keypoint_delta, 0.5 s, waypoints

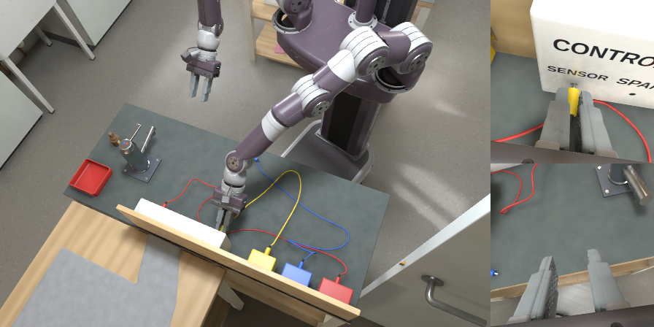R -244 977 741, -29 76 -58, -89 1 45, 34. L -174 1105 336, -30 69 -66, -91 0 41, 12. Base. Camera 1163, -8 89 44, 100 9 0

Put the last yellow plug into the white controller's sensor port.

R500500499 L493499484513502495490502505 B500500500
